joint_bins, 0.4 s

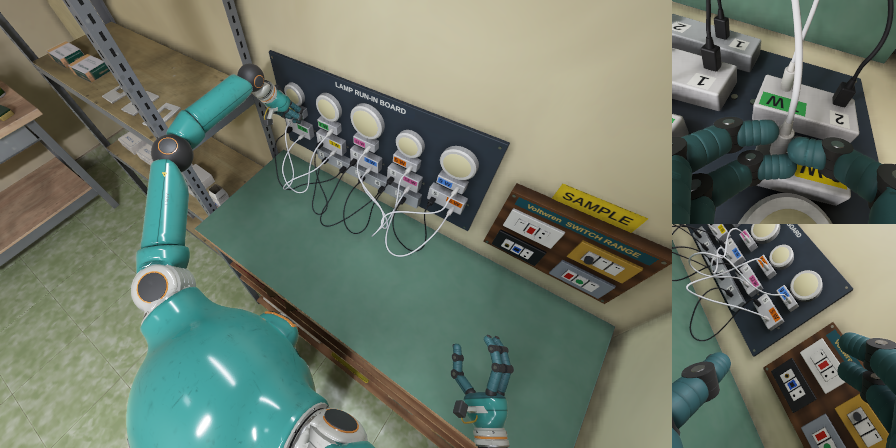R joints 50 130 -87 131 68 66 44, 381 -367 259, 80 60 7, 27 -46 85, 79, tips 0 -48 146, 12 47 147, -12 48 147. L joints 123 70 -103 50 116 -66 -76, 705 432 286, 47 -5 -88, -16 98 -15, 0, tips 0 11 130, 12 -11 131, -12 1 128. Torso joints 435. Base. Camera 93 -286 1024, 40 39 -83, 61 -79 -7

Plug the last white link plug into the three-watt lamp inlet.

128 128 128 128 128 128 128 161 128 128 128 128 128 128 128 128 128 126 131 130 134 125 140 131 0 128 126 127 128 129 127 128 130 127 128 128 128 128
